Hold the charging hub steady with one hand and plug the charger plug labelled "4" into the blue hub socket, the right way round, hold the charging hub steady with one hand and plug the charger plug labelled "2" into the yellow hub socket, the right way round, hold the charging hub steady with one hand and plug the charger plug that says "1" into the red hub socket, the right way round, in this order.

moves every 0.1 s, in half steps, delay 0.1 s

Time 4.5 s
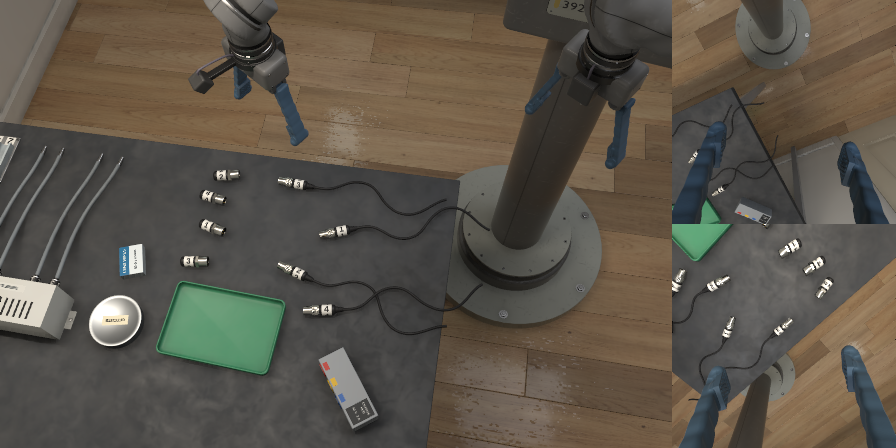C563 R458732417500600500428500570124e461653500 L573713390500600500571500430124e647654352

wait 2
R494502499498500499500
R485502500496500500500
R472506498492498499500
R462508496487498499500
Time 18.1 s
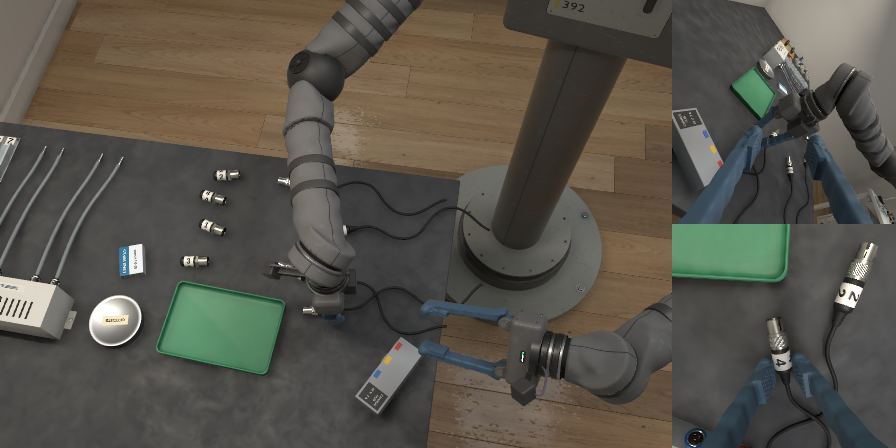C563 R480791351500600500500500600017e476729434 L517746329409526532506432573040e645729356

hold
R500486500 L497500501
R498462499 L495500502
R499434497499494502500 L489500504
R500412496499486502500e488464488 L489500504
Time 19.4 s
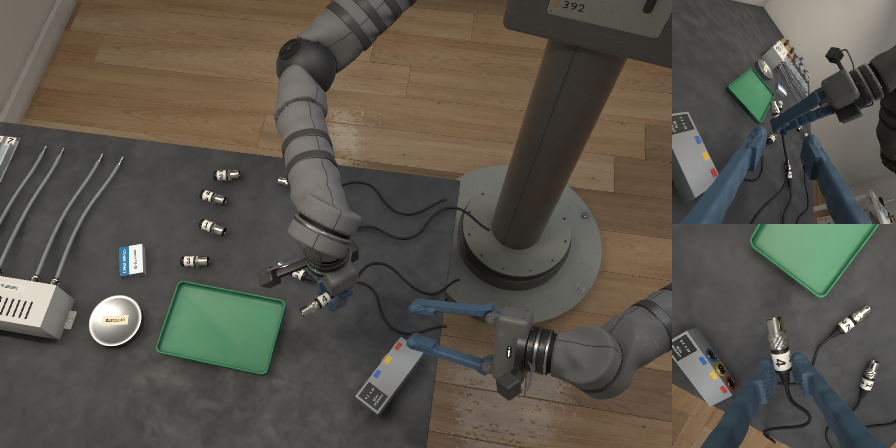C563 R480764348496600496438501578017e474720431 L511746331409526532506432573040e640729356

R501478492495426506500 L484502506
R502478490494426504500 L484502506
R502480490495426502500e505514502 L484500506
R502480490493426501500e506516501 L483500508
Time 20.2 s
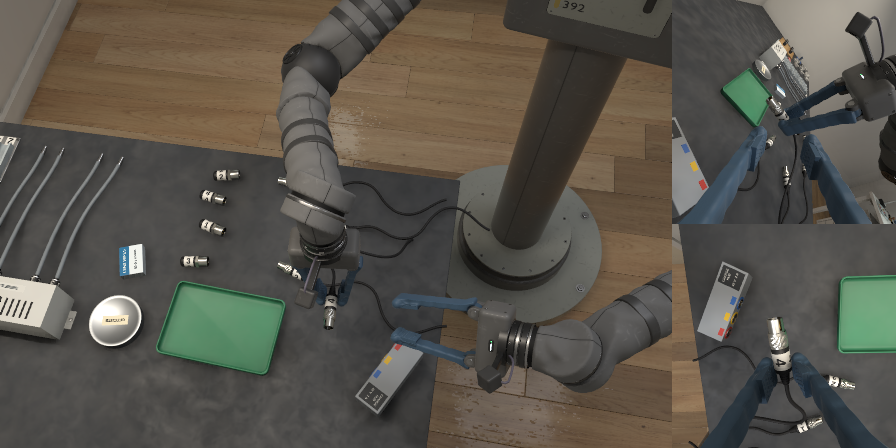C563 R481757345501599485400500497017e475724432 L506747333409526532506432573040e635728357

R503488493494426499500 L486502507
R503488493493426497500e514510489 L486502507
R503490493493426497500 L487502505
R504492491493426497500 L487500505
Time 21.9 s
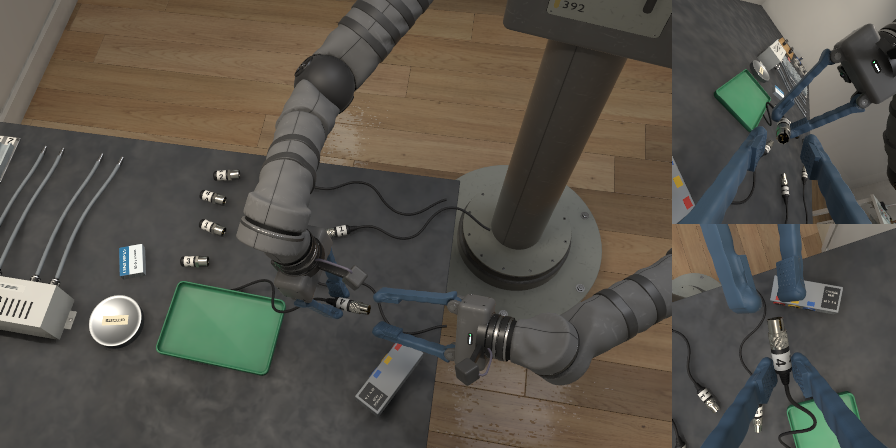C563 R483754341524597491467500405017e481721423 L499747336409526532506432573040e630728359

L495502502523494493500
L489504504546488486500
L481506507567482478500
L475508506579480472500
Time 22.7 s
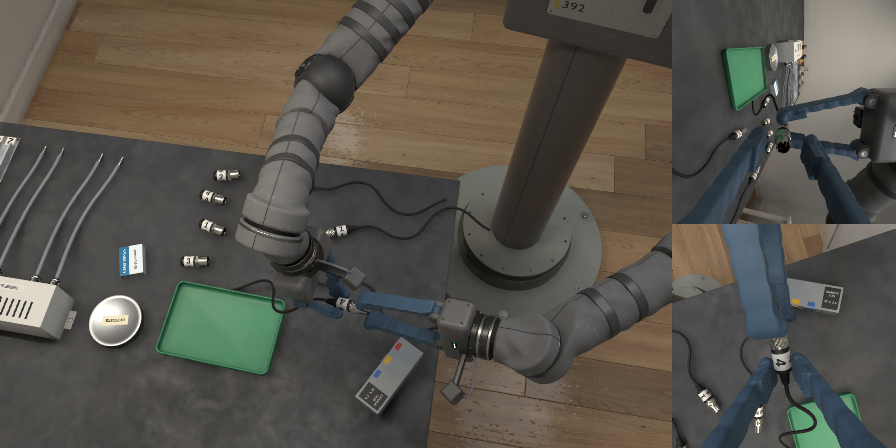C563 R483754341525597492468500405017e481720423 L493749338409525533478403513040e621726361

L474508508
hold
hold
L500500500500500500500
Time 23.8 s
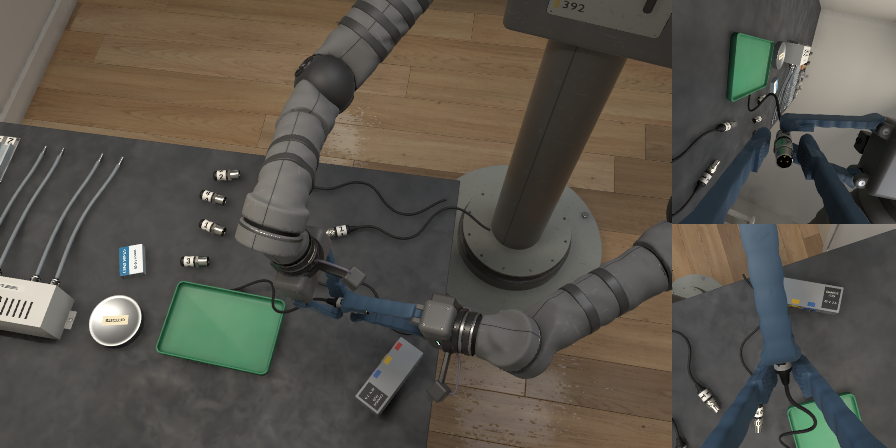C563 R483754341525597492468500405017e481721423 L488751339409525533474403501017e618726362

hold
hold
hold
hold
R500500500500500500513
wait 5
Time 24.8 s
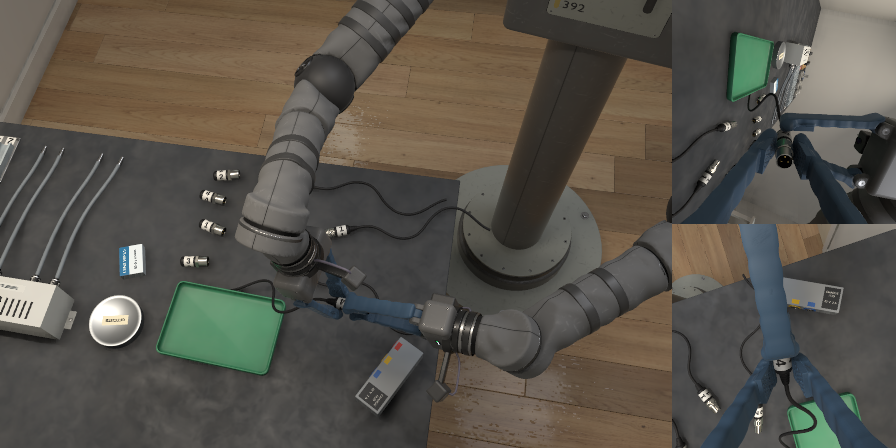C563 R483754341525597492468500405030e481721423 L488751339409525533474403501017e618726362

R498500499497500497500 L500498500484504506500
R497500501496500489500 L500498500456512515500
R495502502493500481500 L500500500427520526500
R495502502493500477500 L500500500406526534500
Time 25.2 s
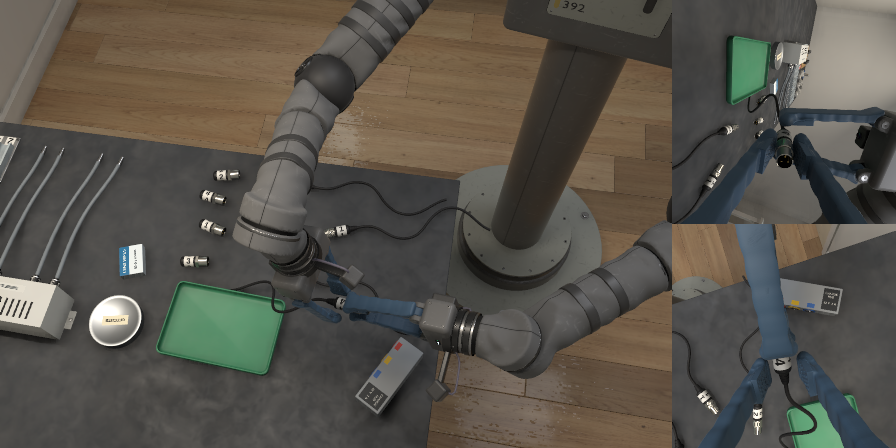C563 R483754341528595490468500405030e480721424 L488750339409525533480404518017e618726362

R493502501492500474500 L500502500395530538500
R493502501491498472500 L500500500390530540500
R492504503489498471500 L500500500390530540500
R495504502489500471500 L500500500390530540500
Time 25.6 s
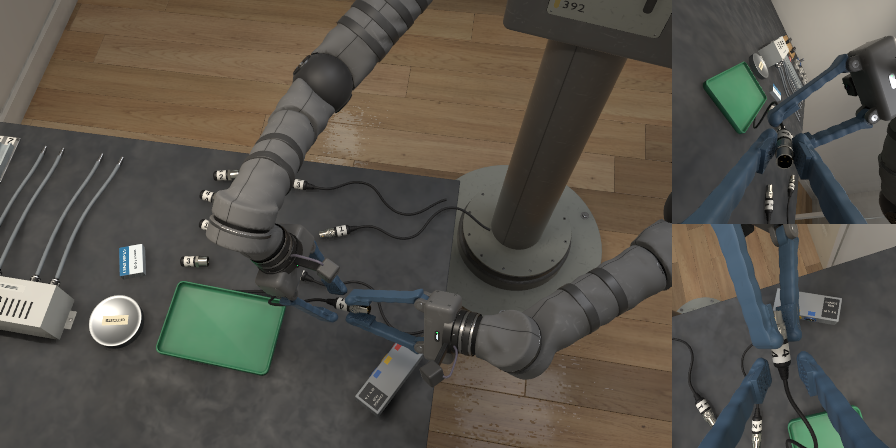C563 R481754342544589486468500405030e480723426 L488750339409525533509433574017e618727363

R495502502490500474500 L500500500393530538500
R493502501492500474500 L500500500403526535500
R495502502495500482500 L500500500426520528500
R497500501498500490500 L500500500458512516500
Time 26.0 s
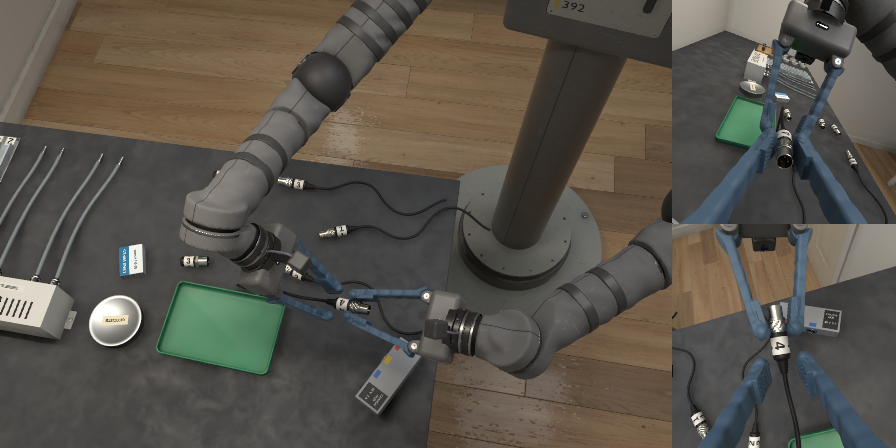C563 R480754342558579481468500405030e479723427 L488751339409525533533495594017e617728364

R500500500499500497500
hold
hold
R500500500
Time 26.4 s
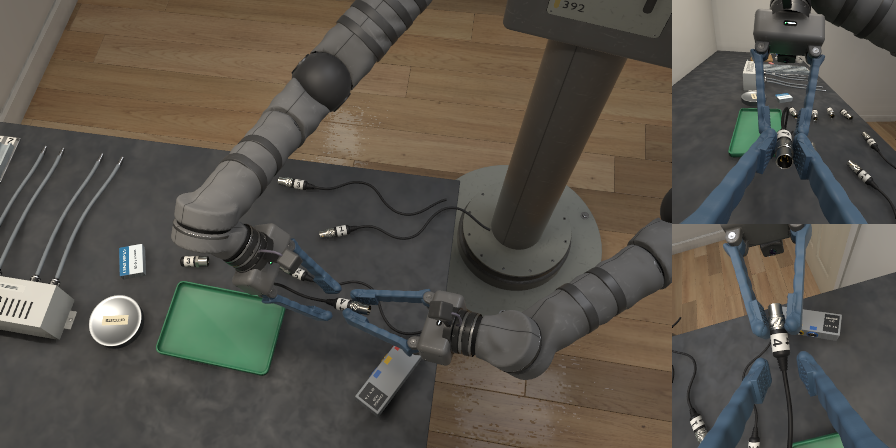C563 R480755342560578480468500405030e479723427 L488751339409525533536508593017e617728364

hold
R500500500500500500470
hold
hold
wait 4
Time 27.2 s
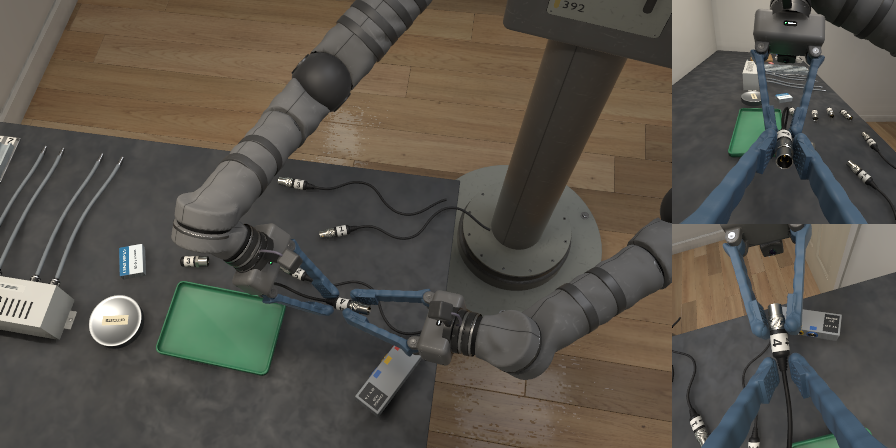C563 R480755342560578480468500405012e479723427 L488750339409525533536508593017e617728364

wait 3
L500500500500500500540
L500500500500500500540
L500500500500500500540
L500500500500500500540
L500500500500500500540
L500500500500500500540
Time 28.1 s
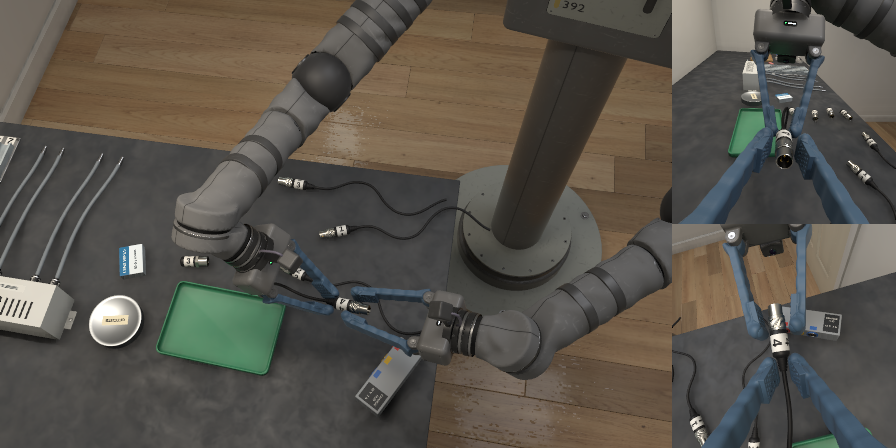C563 R480755342560578480468500405012e479723427 L488750339409525533536508593052e617728364

hold
hold
hold
hold
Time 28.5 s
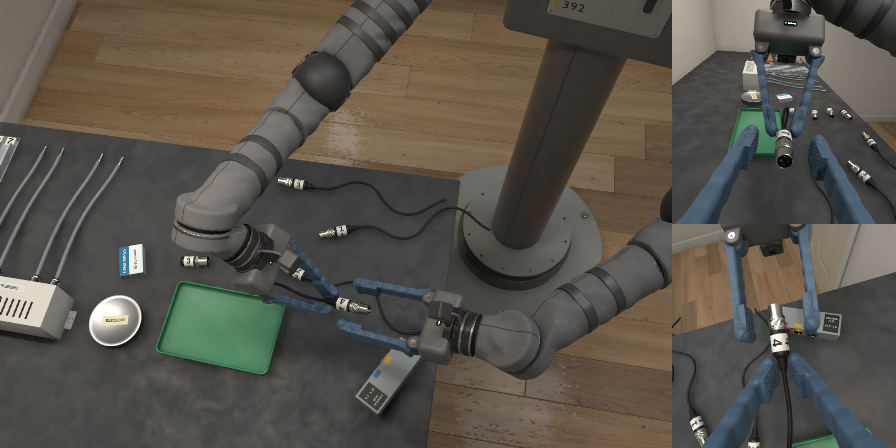C563 R480755342560578480468500405012e479723427 L488750339409525533536508593066e617728364

hold
hold
L513496495
L537490486
R498504499500502500500 L561492472502494496500
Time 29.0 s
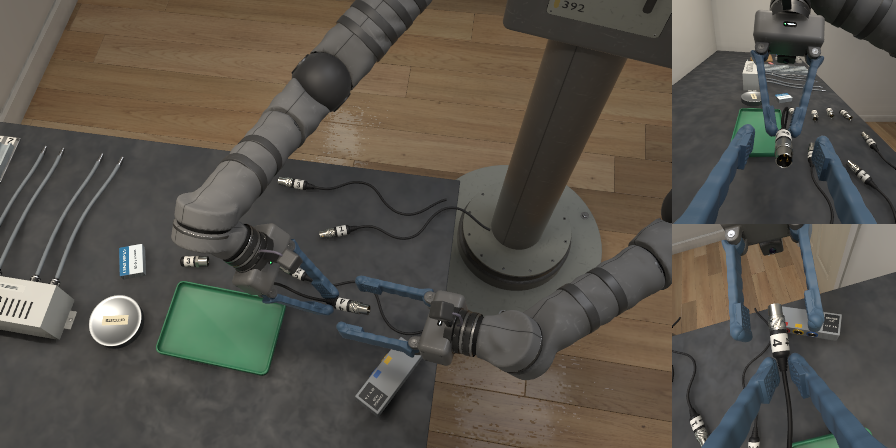C563 R480755342560578480468500405012e479723427 L491750338409525533536508593066e620728363

R494516499501506503500 L568504460507484490500
R489528500501510507500 L557520456513472480500e582516480
R487538499504512511500 L537532457519458471500
R486542496504516511500 L519538463524448467500
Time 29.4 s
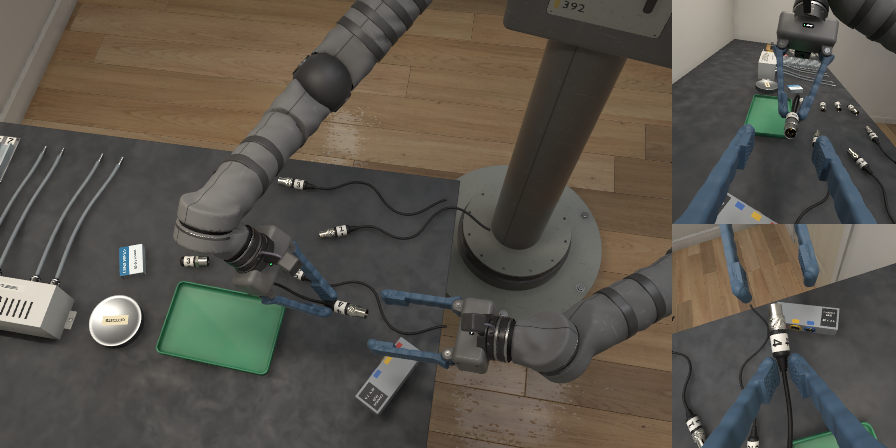C563 R478759342556580478464500407012e479726428 L501753331408533521521498598066e634730359

R489548495506518511500 L510540467525444465500
R489552495505520513500 L504540471525444465500e511454476
R490556493507522514500 L503542473526442461500e486452483
R492560490507524514500 L502546472527438459500
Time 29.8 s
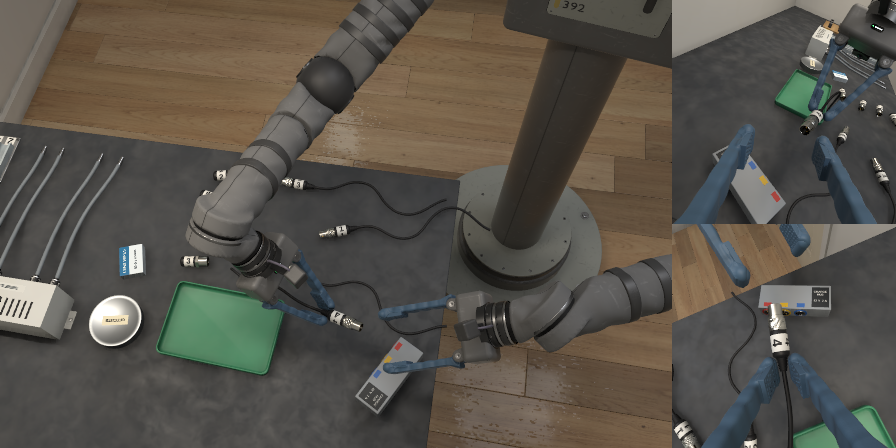C563 R476768341547585475453500412012e481731431 L502760326415552496485482597066e637724355

R494562489509524515500 L501550470529432456500
R497558488507522514500 L501556470529428454500
R500550489506518511500 L500560471529430456500
R506540487505514509500 L500564476527438459500
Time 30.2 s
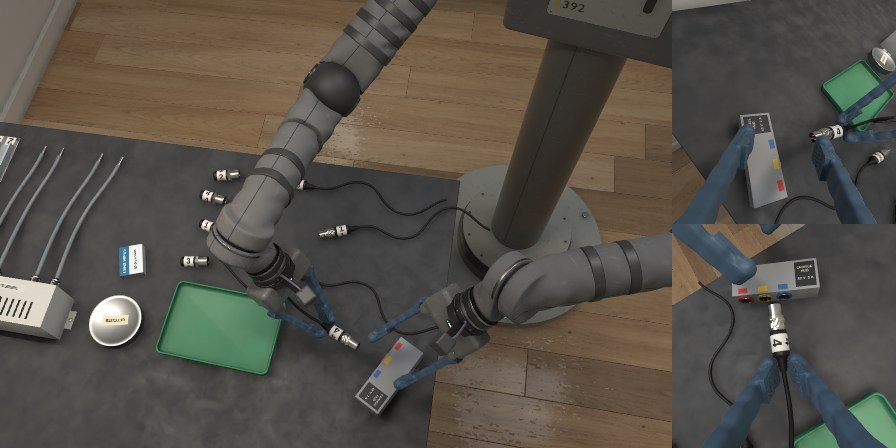C563 R476778339537589474441500419012e483736432 L502770321438575477442476578066e624716356

R508528488 L500556485520452470500
R506516492 L501536494511472481500
hold
hold
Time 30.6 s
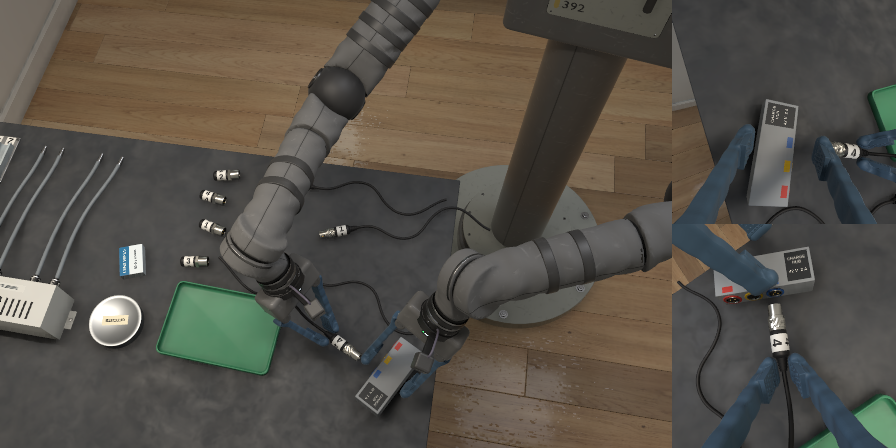C563 R477782337534590474438500421012e485737431 L502777319454584472424479562066e612713361

hold
hold
L502514501
L502530501
L502540501
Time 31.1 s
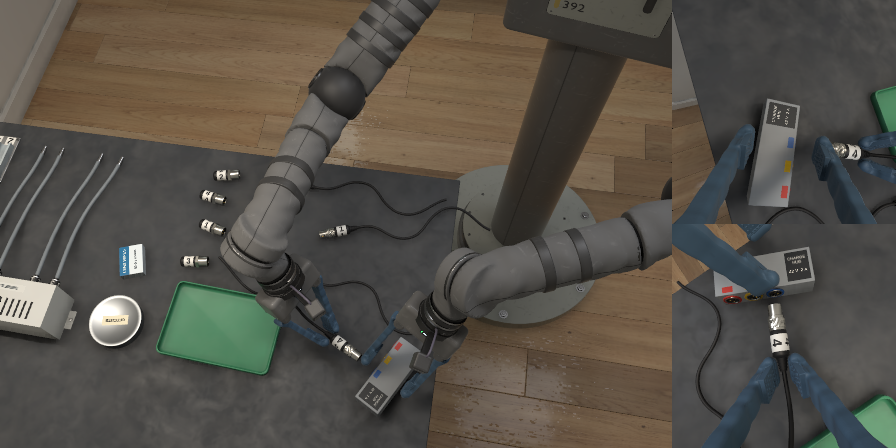C563 R477782337534590474439500421012e485737431 L502779319455585472424479561066e611714361

L499536502
L500530500
L500524500
L500514500
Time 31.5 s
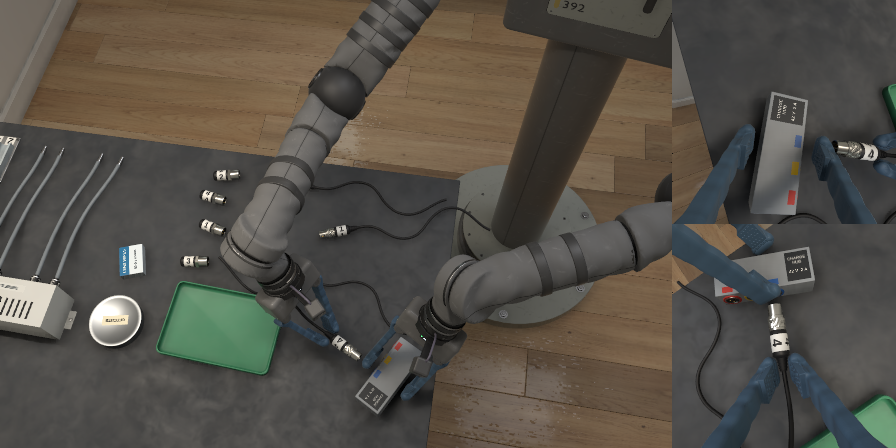C563 R477782337534590474439500421012e485737431 L502785319455585472424479561066e610717363

hold
hold
hold
R503506499500502500500 L501502498500500500460
R506512496 L501502498500500500460
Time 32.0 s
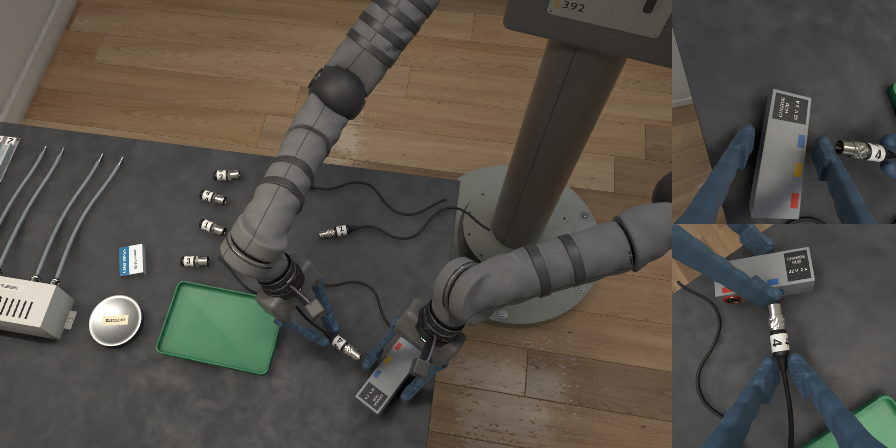C563 R477782337534590474438500421012e485737431 L502786319455585472424479561066e610717363

R509518495 L500500500500500500460
R510522492499500502500
R511526490 L500500500500500500460
R514530489499500502500 L500500500500500500490
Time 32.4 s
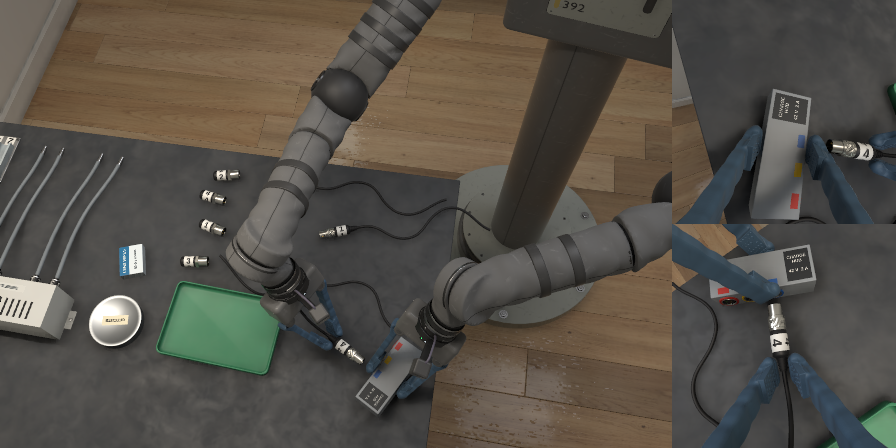C563 R478786336533591473438499421012e486738431 L502786319455585472424479561049e610717363

R514526489 L500500500500500500490
R513520491 L500500500500500500490
R508512493
hold
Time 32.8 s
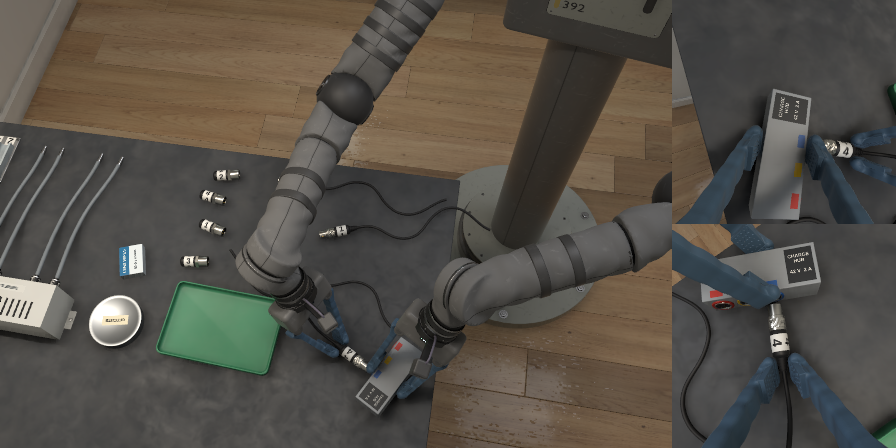C563 R481790334533591473438499422012e488739429 L502786319454585472424479561049e610717363

hold
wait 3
R503498497499502502500
R507498494
R507498494
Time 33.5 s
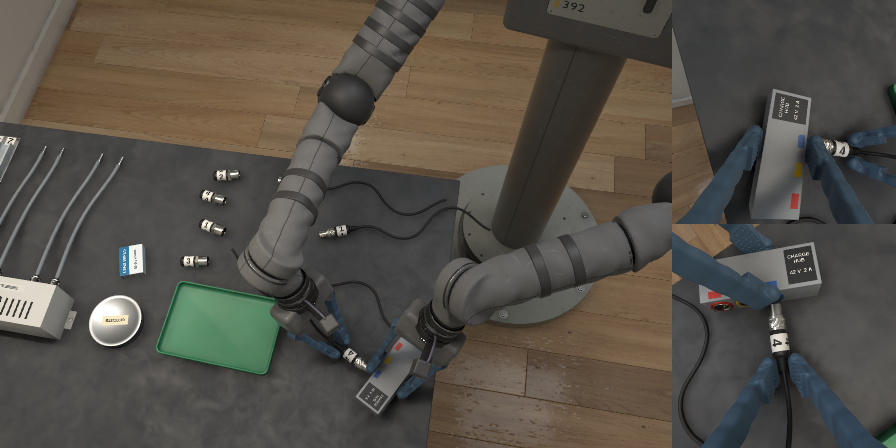C563 R481790334532591473437499422012e489740429 L502786319454585472424479561049e610717363

R507498494
R506498496
R506500496
R507500494
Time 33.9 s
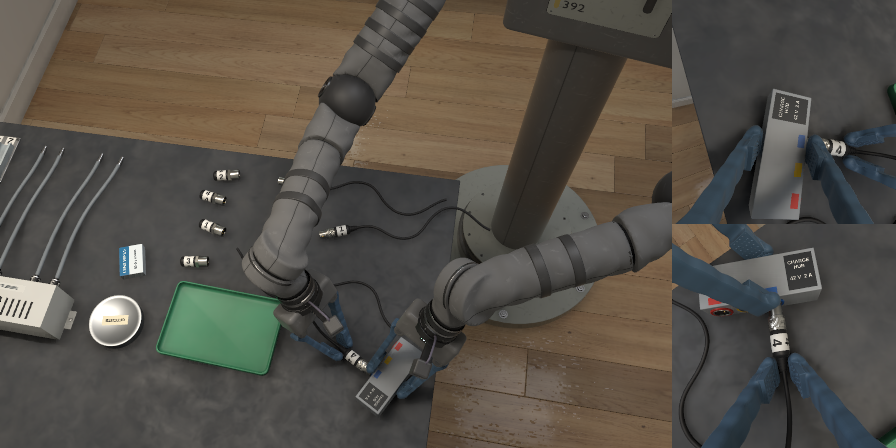C563 R482790333532591472437498422012e489740429 L502786319454585472424479561049e610717363

R507502494
R507500494 L497500501
R507500494
L497500503
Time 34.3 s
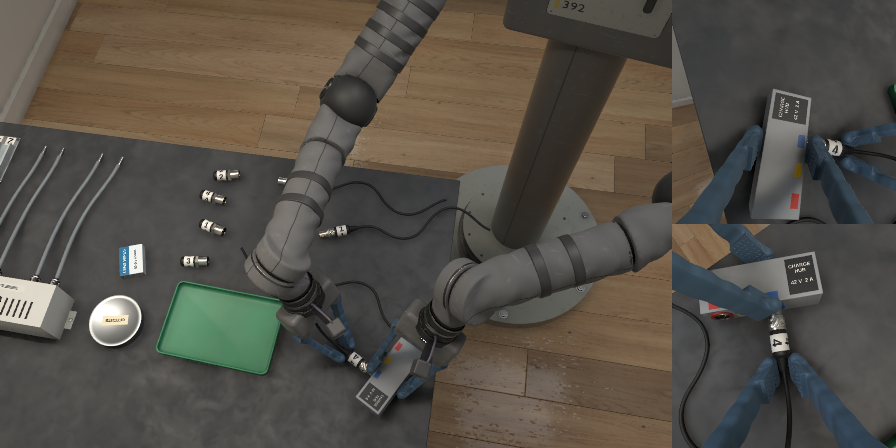C563 R483790332531591473437498422012e490740428 L502786319455585472424479561049e610717363

hold
hold
R507500494498498499500 L495500506
R510500492499496497500 L491500509
R514500489497496497500 L489500510
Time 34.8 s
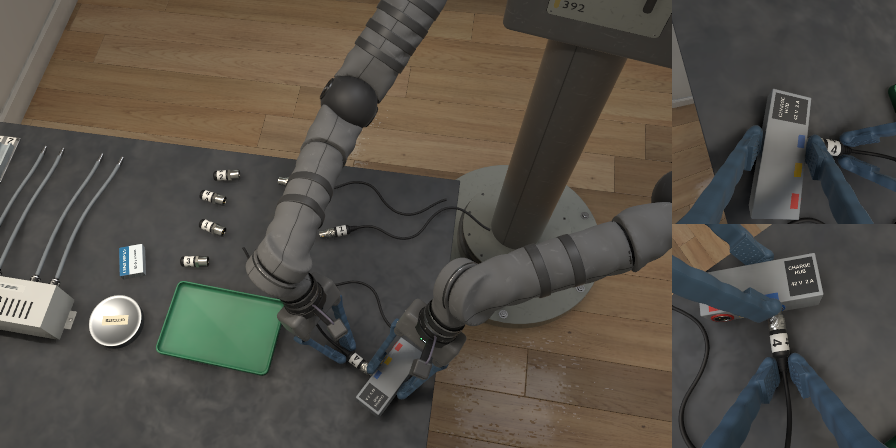C563 R484790331532591472437498422012e490739428 L503786318455585472424480561049e610717363

R515500487497496497500 L485500513
R515500485497492497500 L485500515
R516500483497490497500 L482500516
R518498484500492500500 L481500518
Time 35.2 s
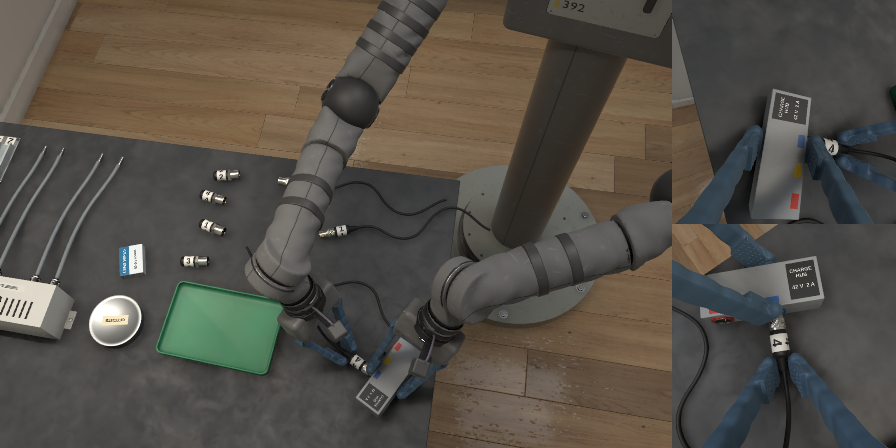C563 R484790330534590473440499420011e491738426 L502786318456585471423481561049e609717364

R516496488502496505500
R519496493502504505500
R520498496500510500500
R520500496496510494500
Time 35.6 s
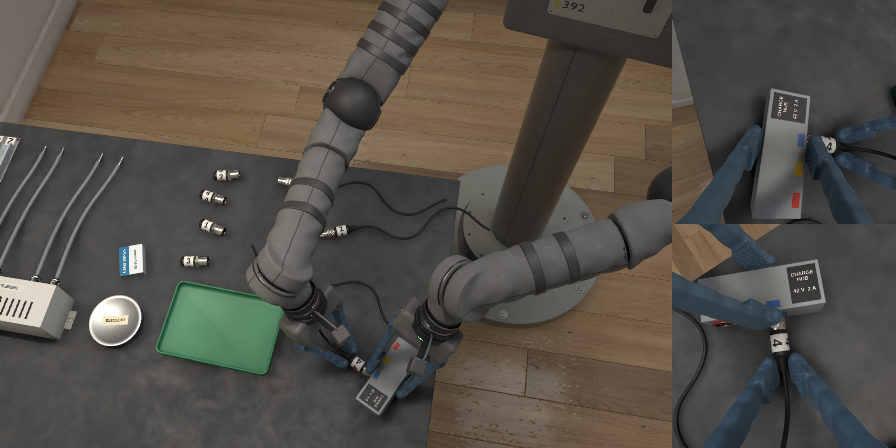C563 R484790330530592475440498420011e491738426 L502786319457585471423482561048e609717364

R519502493493504490500
R516502490494496493500
R513500491499494497500 L485498513
R511498496 L490498508
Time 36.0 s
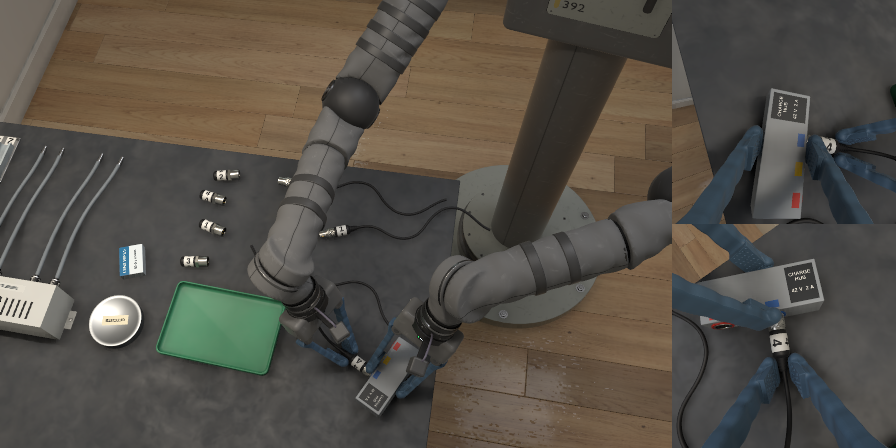C563 R484790330533590472438498421011e491739426 L502786319457585471423482561048e609717364

R506500501500498500500 L496498505
R503500503500500500500 L502498501
R499502506500502500500 L503500497
R498502504
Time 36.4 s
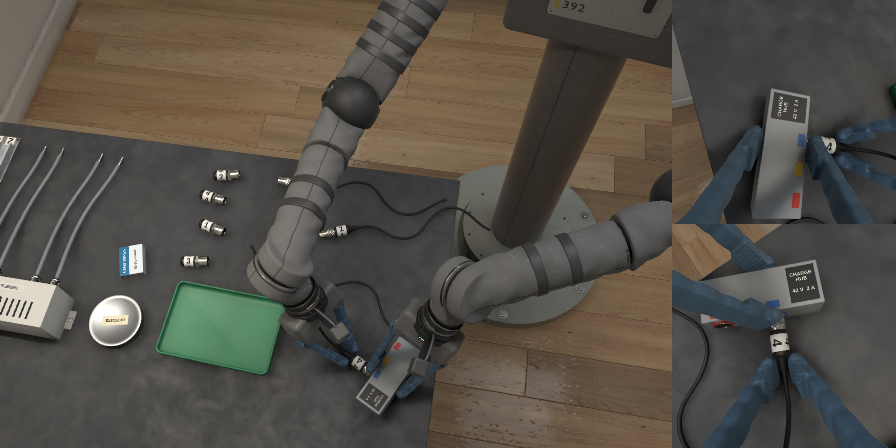C563 R485790330532591473439498421011e490739427 L502786319455585472424480561048e610717363

R499502502 L501500498
R500502500
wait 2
R500502500500500500523 L501500498502500501517
hold
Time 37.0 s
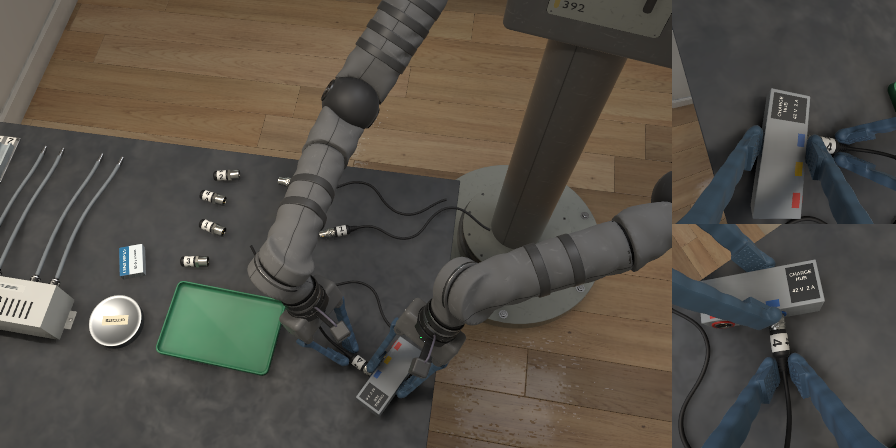C563 R485790331532591473438498421011e490739427 L502786319455585472424480562048e610717363

hold
hold
hold
hold
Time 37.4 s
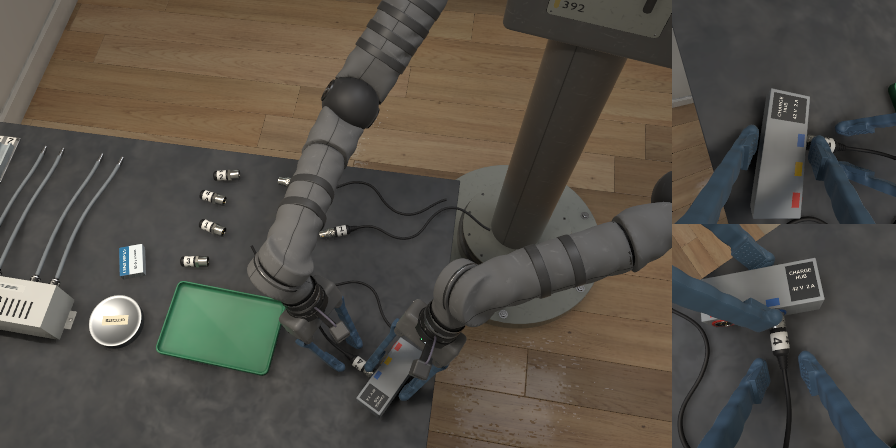C563 R484790331532591473438498421034e490739427 L503786319455585473424479562065e610717363

R496490505 L500488500
R485470513 L500466500
R478448521500508500500 L502438505506502505500
R478432525501520503500 L506416516518506513500
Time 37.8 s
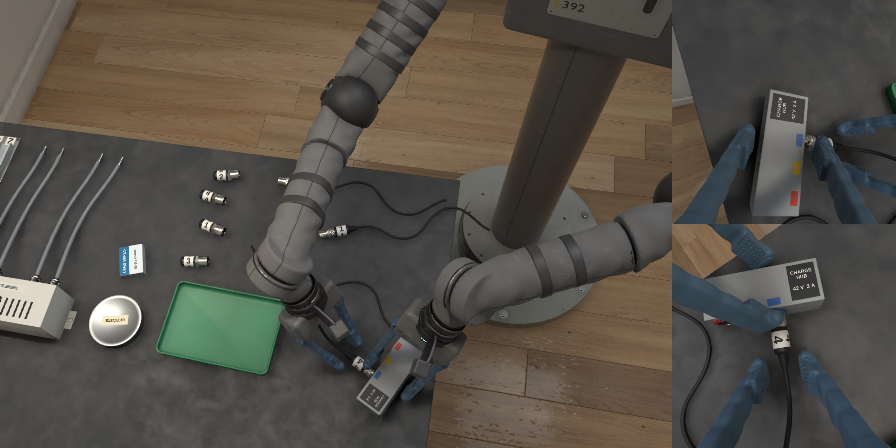C563 R483787332532591473438498422034e488739429 L503783319454585473424479562065e612715361

R482434529505542504500 L513406530535510525500
R481448533508564506500e475516546 L518404543552516535500
R479466537511580505500 L522408554566520543500
R479478537514588504500 L522414558573522548500
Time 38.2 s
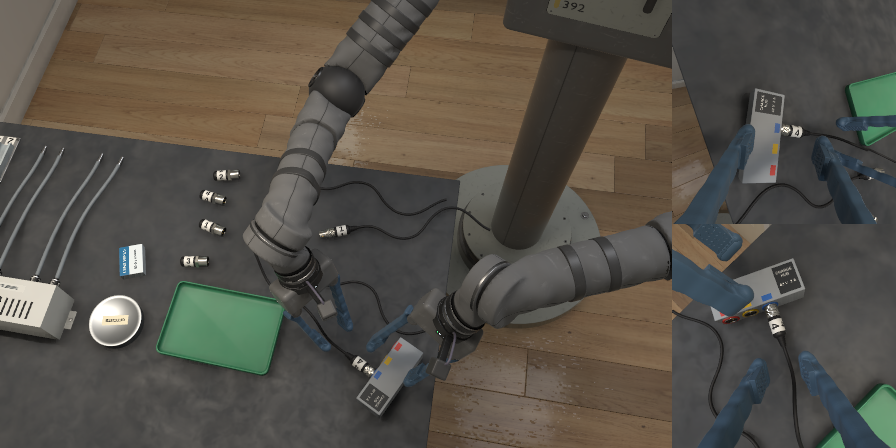C563 R479776337520592468418498443034e483741437 L505767325441580495433454558065e624714355

R479484537514592502500 L523420561574522551500
R479488537515594500500e491500516 L520426562574522551500
R479492537513594499500e495498506 L516434562570522549500
R481494537514594498500 L507446558564520544500
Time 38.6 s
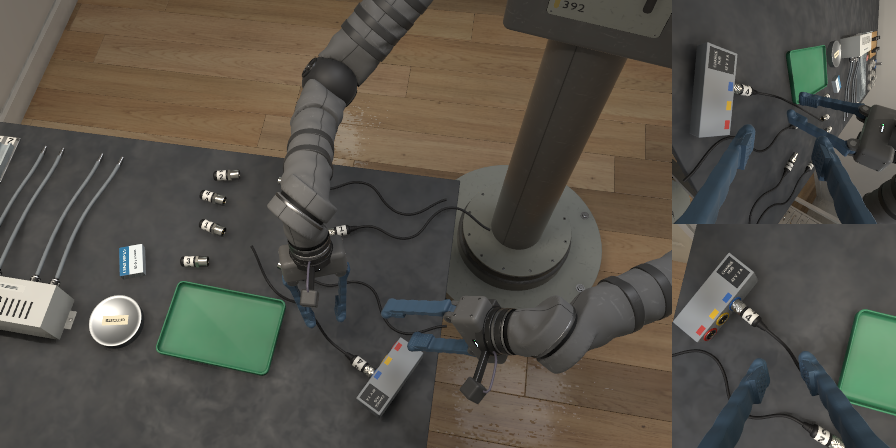C563 R476773344500595469400499496034e481742442 L509752335423553535459416536065e631724357

R480498539515594496500 L501464547548514535500
R483498538514594493500 L498482528529508519500
R483500538512594492500
R483502538512594492500e491480491
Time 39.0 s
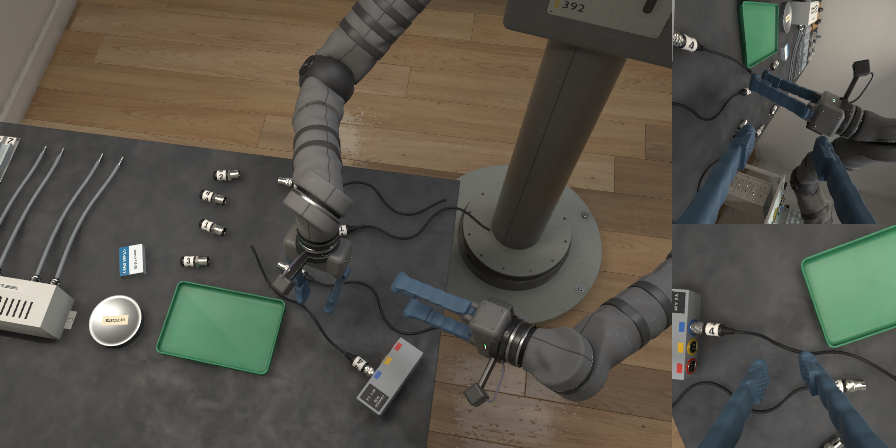C563 R472772351488597481415500552034e479739441 L509746343419527552478404514065e629729360

R483504538511594490500e487478494
R486504535508594488500e483476499
R486506535506594487500e478474505
R486508535504594486500e469466515
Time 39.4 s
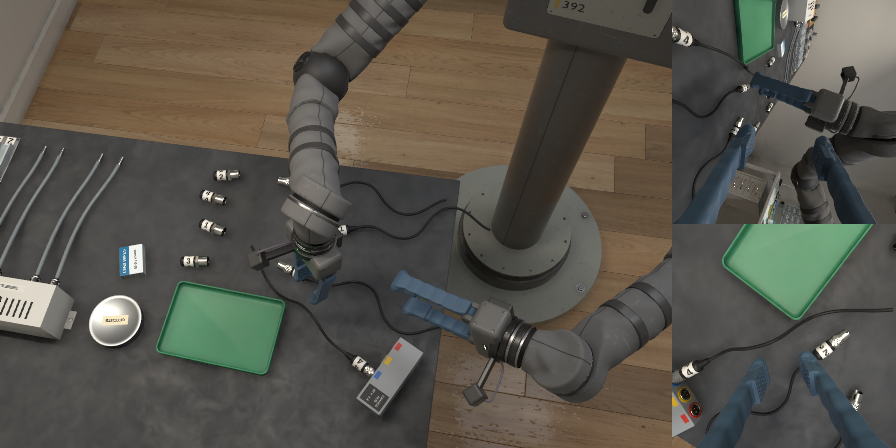C563 R470773358487599494457500590034e476735441 L509746343419526552478403514065e629729360

R486510535502594486500e461460524 L500500500
R486514535500594485500e462466531
R487518534499588487500e472482533
R489526530497580488500e482500536
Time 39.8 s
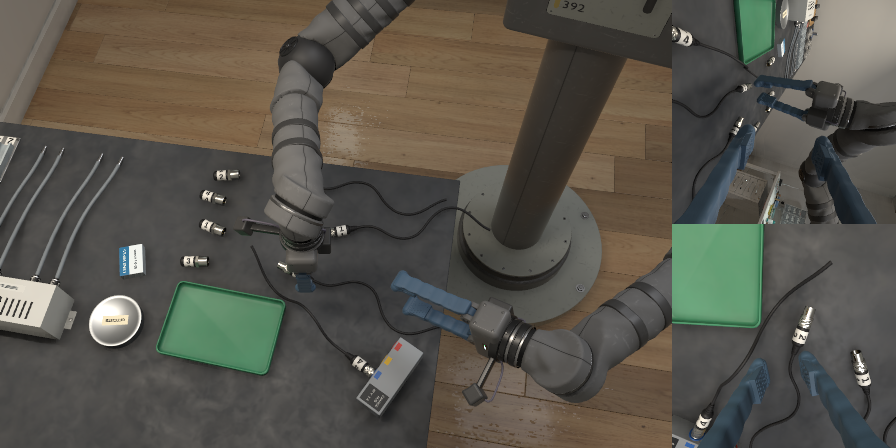C563 R467775364495600501515500599034e470730446 L509746343419526552478403514065e629729360

R493524521497560492500
R494516513498534495500
hold
R500502500
